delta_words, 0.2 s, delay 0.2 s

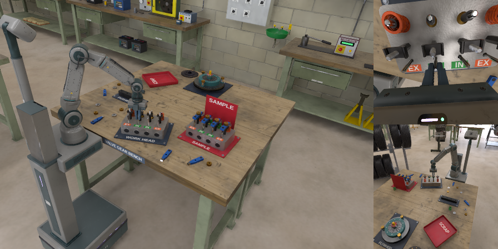R -251 958 1506, 0 100 -1, 99 0 -16, 7. Base. Camera 2050, 3 55 83, 100 -6 0

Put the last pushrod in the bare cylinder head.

R right 0 tipaway 0 open 14 B500500500
